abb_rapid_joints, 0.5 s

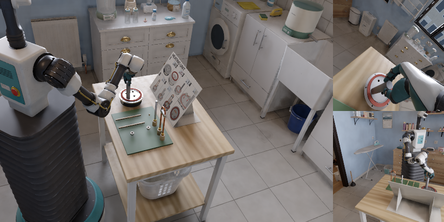R joints 27 8 98 36 -97 -38, 525 -192 169, 0 1 -100, 65 76 0, 16, tips 11 30 124, 23 58 125, 7 64 125, -10 43 56, -22 42 51. Torso joints 428. Base. Camera -731 -965 1233, 70 28 -65, 44 -89 9
MoveAbsJ [26.6,8.0,98.2,35.8,-96.9,-38.1], vmax, fine, tool0;
g_MoveTo 15.9;
Set_thumb [11.1,30.2,123.6];
Set_index [23.5,58.3,125.2];
Set_middle [6.8,63.8,125.1];
Set_ring [-10.2,43.1,56.1];
Set_little [-21.7,41.6,51.0];
Set_torso [428.5];
Set_base [0.0,0.0,0.0];

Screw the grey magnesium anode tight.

MoveAbsJ [26.6,8.0,98.2,35.6,-96.8,-37.8], vmax, fine, tool0;
g_MoveTo 40.7;
Set_thumb [13.2,19.2,123.8];
Set_index [24.1,74.3,125.2];
Set_middle [6.8,76.1,125.3];
Set_ring [-10.2,42.1,60.6];
Set_little [-20.7,39.6,55.6];
Set_base [0.0,0.1,0.0];
